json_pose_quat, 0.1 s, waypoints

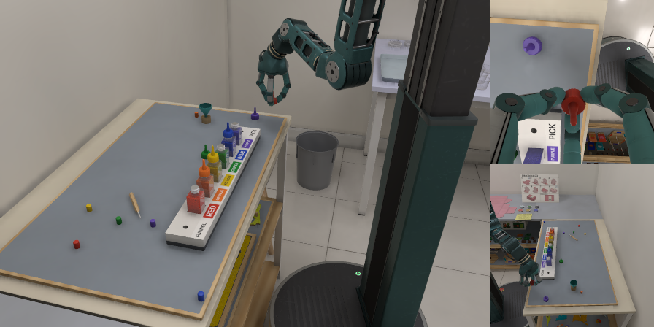R 254 -319 110, 0 0 -100, -74 67 0, 21, tips 0 -18 152, 17 10 152, -17 10 152. Base. Camera 350 1000 706, 0 -84 -54, -100 1 -1
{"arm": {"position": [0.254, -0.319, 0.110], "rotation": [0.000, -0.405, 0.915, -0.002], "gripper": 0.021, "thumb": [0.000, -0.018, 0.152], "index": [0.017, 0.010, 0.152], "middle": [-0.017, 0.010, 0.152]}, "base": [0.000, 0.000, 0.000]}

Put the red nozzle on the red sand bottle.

{"arm": {"position": [0.295, -0.293, 0.154], "rotation": [-0.018, -0.518, 0.855, 0.016], "gripper": 0.007, "thumb": [0.000, -0.004, 0.145], "index": [-0.002, -0.001, 0.141], "middle": [0.002, -0.001, 0.141]}}
